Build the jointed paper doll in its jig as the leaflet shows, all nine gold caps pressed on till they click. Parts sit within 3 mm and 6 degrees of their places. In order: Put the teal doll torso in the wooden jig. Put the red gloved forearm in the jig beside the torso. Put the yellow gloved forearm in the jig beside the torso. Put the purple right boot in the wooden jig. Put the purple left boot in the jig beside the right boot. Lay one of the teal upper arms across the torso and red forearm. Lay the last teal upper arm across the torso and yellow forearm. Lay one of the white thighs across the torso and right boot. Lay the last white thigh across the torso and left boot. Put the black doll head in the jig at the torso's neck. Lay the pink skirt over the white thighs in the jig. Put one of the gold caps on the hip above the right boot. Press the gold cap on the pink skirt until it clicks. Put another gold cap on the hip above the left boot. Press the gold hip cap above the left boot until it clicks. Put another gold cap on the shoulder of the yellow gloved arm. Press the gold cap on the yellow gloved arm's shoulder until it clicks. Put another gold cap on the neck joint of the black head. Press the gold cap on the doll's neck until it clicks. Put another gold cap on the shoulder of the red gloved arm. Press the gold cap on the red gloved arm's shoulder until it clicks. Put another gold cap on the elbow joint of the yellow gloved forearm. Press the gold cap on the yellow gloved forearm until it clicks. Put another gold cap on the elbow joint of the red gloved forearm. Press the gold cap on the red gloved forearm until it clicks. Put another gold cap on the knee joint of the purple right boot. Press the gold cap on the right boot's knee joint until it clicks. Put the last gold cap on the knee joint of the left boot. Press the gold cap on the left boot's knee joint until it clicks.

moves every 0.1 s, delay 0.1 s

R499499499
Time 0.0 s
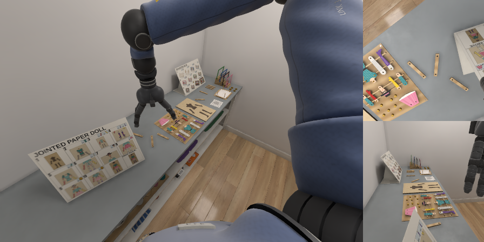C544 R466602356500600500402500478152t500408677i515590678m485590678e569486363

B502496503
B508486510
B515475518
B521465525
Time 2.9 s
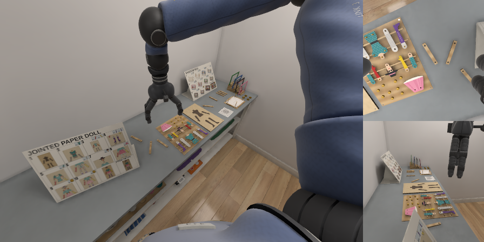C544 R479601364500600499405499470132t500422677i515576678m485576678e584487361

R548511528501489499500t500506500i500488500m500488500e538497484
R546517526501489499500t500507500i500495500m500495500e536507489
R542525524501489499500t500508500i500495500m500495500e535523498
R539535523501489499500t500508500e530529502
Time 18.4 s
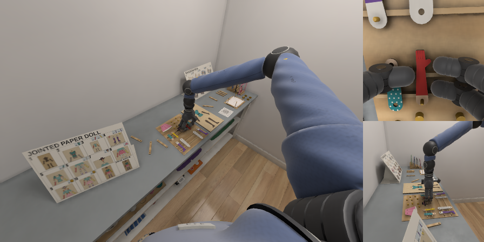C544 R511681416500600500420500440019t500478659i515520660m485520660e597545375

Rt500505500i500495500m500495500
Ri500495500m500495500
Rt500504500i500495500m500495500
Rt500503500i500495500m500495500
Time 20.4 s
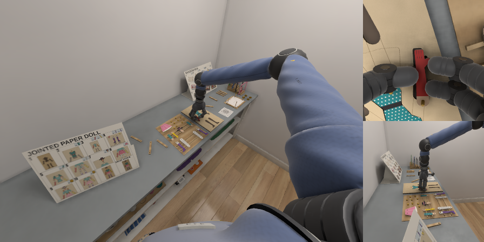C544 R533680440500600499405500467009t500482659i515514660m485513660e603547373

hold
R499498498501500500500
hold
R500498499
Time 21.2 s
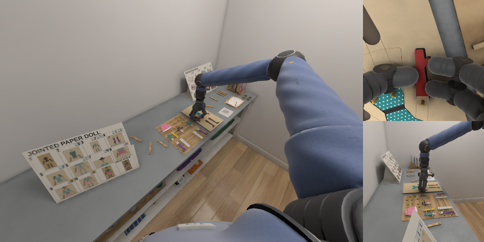C544 R533681441500600500405500470009t500483659i515514660m485513660e603548373

hold
hold
Rt500502499i500498499m500499500
Rt500501500i500499500m500499500
Rt500499500i500501500m500501500
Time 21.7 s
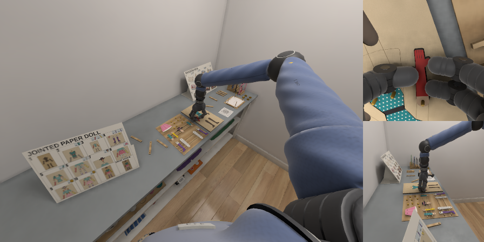C544 R533681441500600500404500470009t500483659i515514660m485513660e603548373

Rt500497500i500503500m500503500
Rt500495500i500505500m500505500
Ri500505500m500506500
Rt500498500
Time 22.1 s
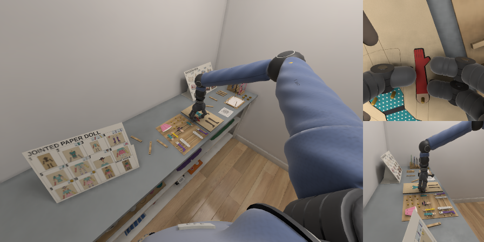C544 R533681441500600500404500470017t500478659i515518660m485517660e603548373

hold
hold
Rt500501500
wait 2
R500492499t500502500i500499500m500499501
R499485498t500502499i500498499m500499500
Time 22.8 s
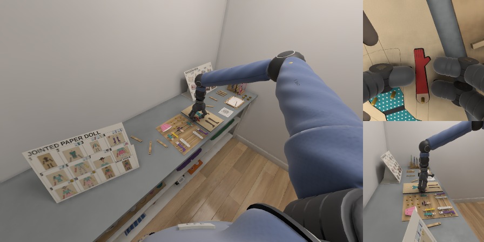C544 R533681441500600500404500470019t500479659i515520660m485520660e603548373

R492482491500498500500t500500499i500499500m500500501
R483484483500496499500t500501500m500499500
R473488473500493499500t500500501e491494503
R464491465500490500500e488494504
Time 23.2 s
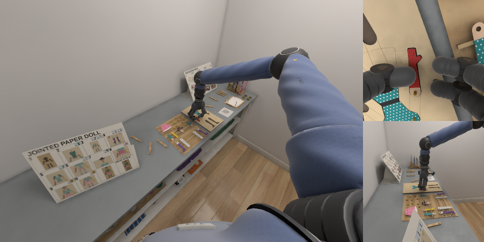C544 R529675437500600500405500468017t500480658i515519660m485519661e603545372

R460493462500489500500e485494505
R461495461500489500500
R461497461499488500500
R460499461499488501500
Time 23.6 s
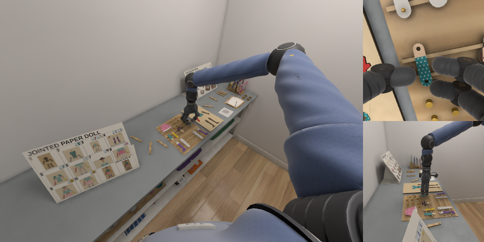C544 R513673422501600501412501453016t500480659i515519660m485519660e598541374

R460500461499489501500e478502507
R461502461499489500500e473502508
R464503465500489500500e475502507
R468505468500490500500
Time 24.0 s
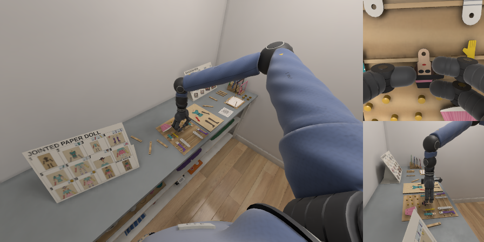C544 R496673406500600500421500438016t500480659i515519660m485519660e588541377

R478506477499494500500
R487507487
R495504494500499501500
hold
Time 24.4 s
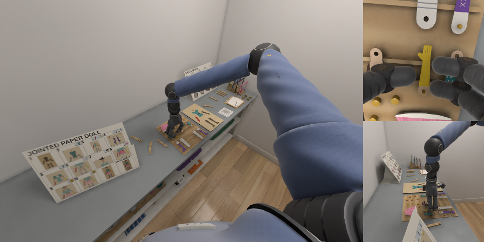C544 R486677396501600500428500431016t500480659i515519660m485519660e581543379

R500499499
hold
hold
hold
hold
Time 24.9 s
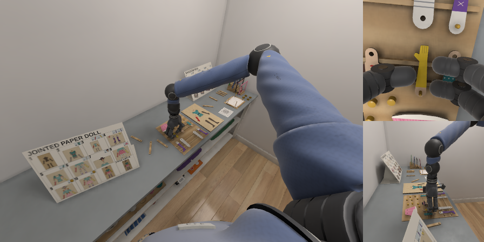C544 R486677396500600500428500431016t500480659i515519660m485519660e581544379

R500501499500501500500
R500503499
R499504499
R499504499
R499504499
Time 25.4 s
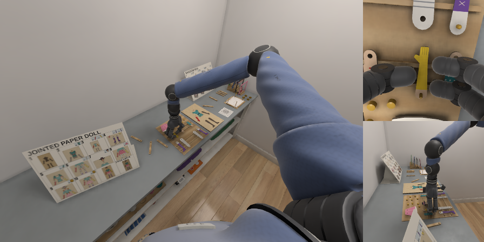C544 R486678396500600500427500431016t500480659i515519660m485519660e581545380

R499503499
R500502499
R500501499
R499501499
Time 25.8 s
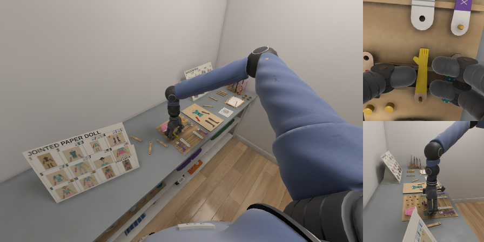C544 R486680396500600500427500431016t500480659i515519660m485519660e580546380

R499501499
R499499499
Rt500500499
hold
hold
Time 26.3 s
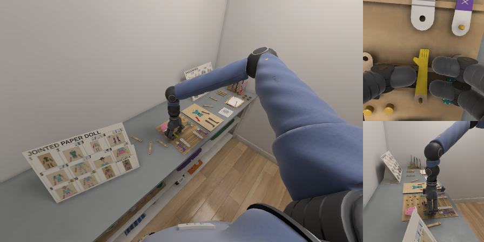C544 R486681396500600500427500431016t500480658i515519660m485518660e580546380

hold
Rm500501500
Rt500502501i500497500m500498500
Rt500505501i500495500m500495500
Ri500495499
Rt500504500i500494500m500495500
Rt500504500i500495500m500495500
Rt500501500i500495500m500495500
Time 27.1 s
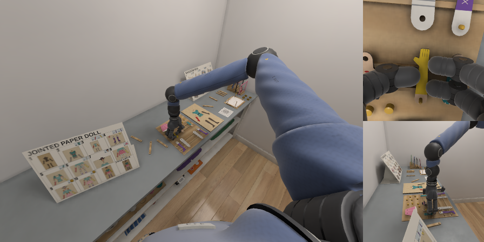C544 R486681396500600500427500431006t500485659i515513660m485513660e580546380

Rt500500499i500499499m500499499
Rt500502497i500498498m500498498
R500499499i500499498
R500494499t500504498i500498499m500497499
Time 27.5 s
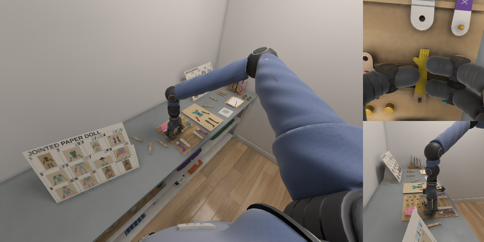C544 R486681396500600500427500431005t500484659i515512660m485513660e580546380

R500488500
R506486506500499500500
R516488515
R528491526500497499500
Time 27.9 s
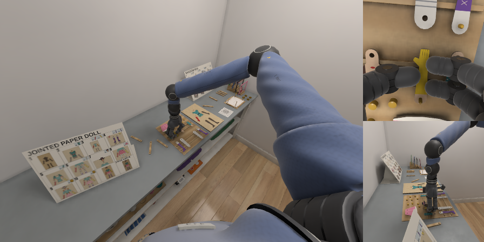C544 R488677398500600500428500431005t500485659i515512660m485513661e584544379

R537494534500495499500e522494494
R540495538500494500500e523495493
R541496539500494500500e522497493
R542497539501495500500m500496498e521499493
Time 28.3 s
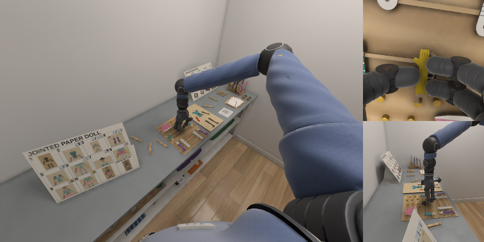C544 R502675411500600500432500426005t500485659i515512660m485513661e592542376

R541497540501495500500e517498494
R541498539501494499500e511499496
R541499539501494499500e509502497
R541499539501494500500e509502497
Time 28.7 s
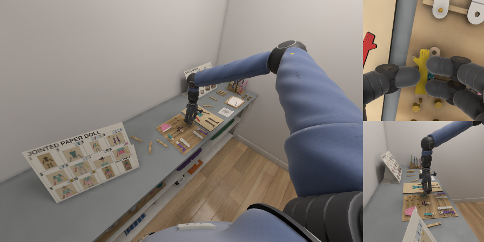C544 R520674428500600499439500421005t500485659i515512660m485513661e599540373

R542500539501495500500e504503499
R541501539501495499500e502507500
R540503538501494499500e503520501
R538505535501495499500
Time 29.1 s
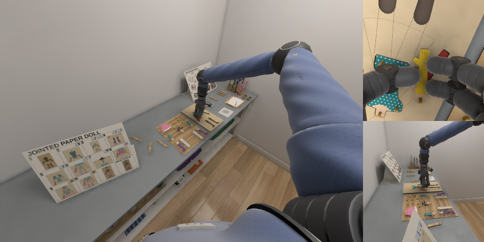C544 R539675446500600499446499416005t500485659i515512660m485513661e602540372

R535507531501496500500
R523507523501497500500
R513507513501498499500
R505504505
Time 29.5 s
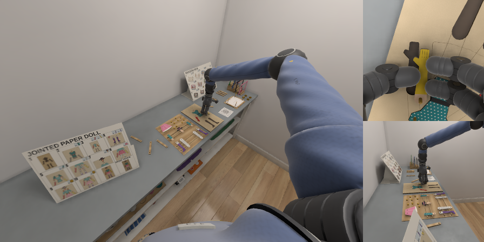C544 R554679460499600499452499412005t500485659i515512660m485513661e601547373

hold
hold
R500498499
R500499499t500503499m500495497
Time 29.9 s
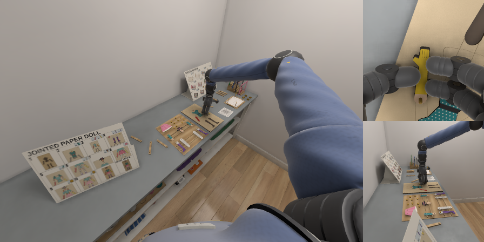C544 R555680461500600500452500412005t500485659i515512660m485513661e602548373

R499501499
R499502498
R499501498500499500500
hold
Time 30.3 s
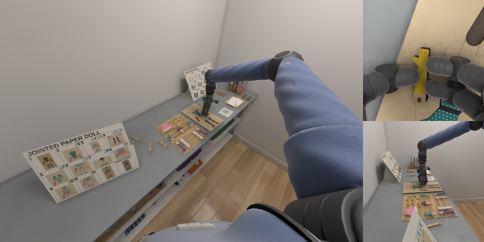C544 R555681461500600500452500412005t500484660i515512660m485512660e601548373

hold
hold
R499499498500499500500
hold
hold
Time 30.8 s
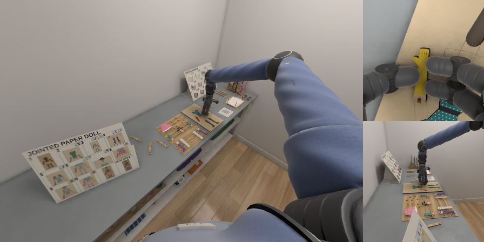C544 R555681461500600500454500411005t500484659i515512660m485512660e602548373

Rt500503498m500497498
Rt500501500i500499500m500499500
Rt500499500i500501500m500501500
Rt500498500i500503500m500502500
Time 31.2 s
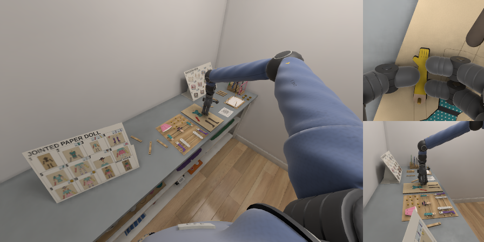C544 R555681461500600500454500411005t500484659i515511660m485512660e602548373

Rt500496500i500504500m500504500
R499498499t500495500i500505500m500505500
R499498499t500495501
Rt500496501
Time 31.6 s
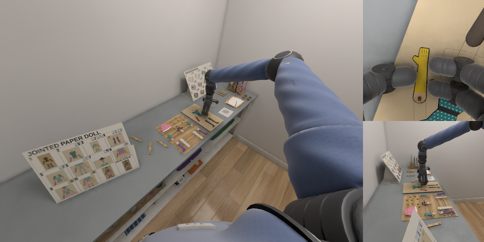C544 R555682461500600500454500411014t500480659i515516660m485517660e602548373

hold
hold
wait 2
R499491499t500499500i500501500m500501500
R499484497
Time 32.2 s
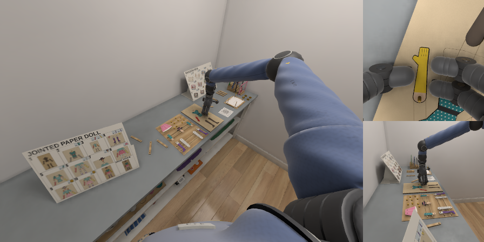C544 R555681461500600500454500411017t500478659i515517660m485518660e602548373

R496482488t500501499i500501500
R492483475500502500500t500502499
R487486459500504500500e519490491
R484489447500506500500
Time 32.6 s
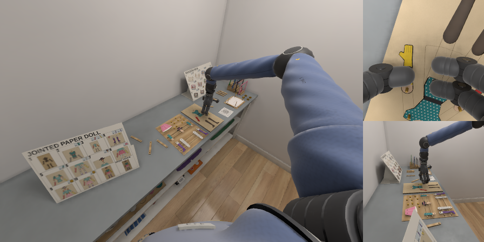C544 R553675453500600501452501412017t500479659i515518660m485519660e606544371

R482494441499507500500t500501500
R481496441499507500500
R481499442499507500500e518504491
R481501442499507501500e515504492
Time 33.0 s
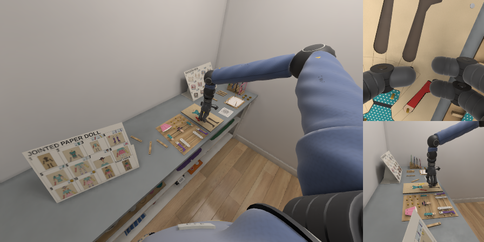C544 R545672429501600501443501418016t500480659i515518660m485519660e618541365

R483504446499507501500e511505494
R485506452499506500500e506506497
R489508466498504500500
R493508480
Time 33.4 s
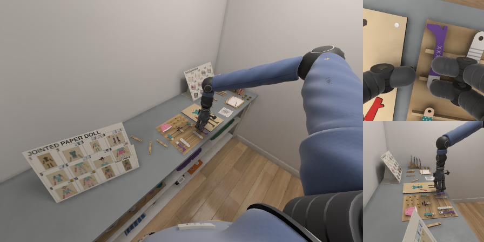C544 R538674408500600501436501423016t500480659i515518660m485519660e623542362

R497505491
hold
hold
hold
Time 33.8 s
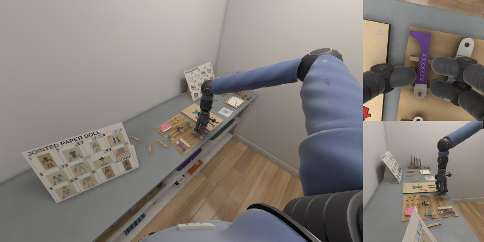C544 R537677404500600500435500424016t500480659i515518660m485519660e623543362

R499499499
R499501499
R500503499
R500504499
R500504499
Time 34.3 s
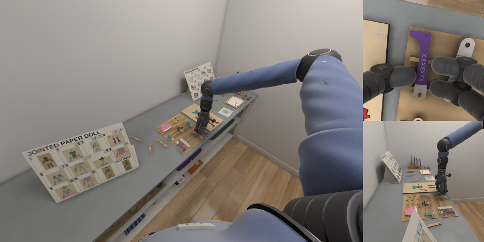C544 R537678405500600500435500424016t500480659i515518660m485519660e623544362

R499503499
R499503499
R499502499
R500501499
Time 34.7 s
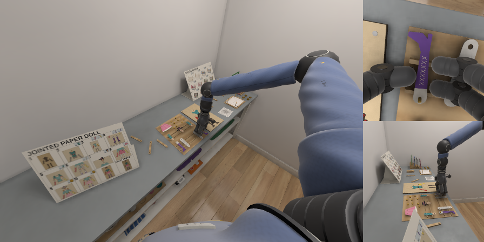C544 R537680405500600500435500424016t500480659i515518660m485519660e623545363

R500501499
hold
hold
hold
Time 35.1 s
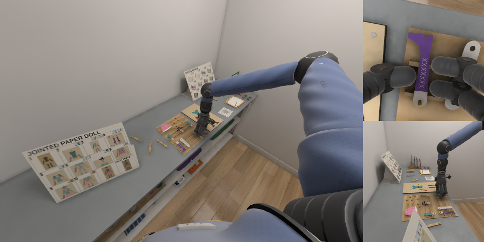C544 R537681405500600500435500424016t500480659i515518660m485519660e623546363

hold
hold
Ri500501500
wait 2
Rt500505500i500495500m500495500
hold
Rt500505500i500495500m500495500
Rt500504500i500495500m500495500
Rt500499500i500499500m500499500
